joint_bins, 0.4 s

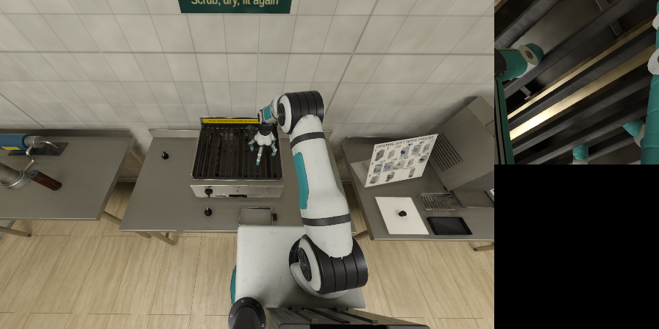R joints -9 61 78 0 41 100, 674 101 185, 0 0 -100, 0 -100 0, 105, tips 0 -60 146, 100 -33 140, 31 52 146, -31 52 146, -100 -33 139. Torso joints 871. Base. Camera 13 187 1044, 54 0 -84, 1 -100 0

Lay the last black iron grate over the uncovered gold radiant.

130 127 129 128 127 126 173 128 98 136 132 127 126 139 156 134 117 156 134 124 127 126 128 128 128 128
